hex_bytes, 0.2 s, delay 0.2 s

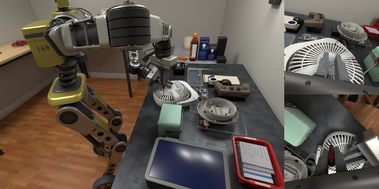R 66 359 613, 1 100 0, -64 1 77, 14. L 106 428 687, 85 38 -35, -38 0 -92, 16. Base. Camera 1271, -5 57 82, 100 8 0

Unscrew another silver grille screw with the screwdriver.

7FA7FD7F98057FADAFFED800800800800800800DB9800800800
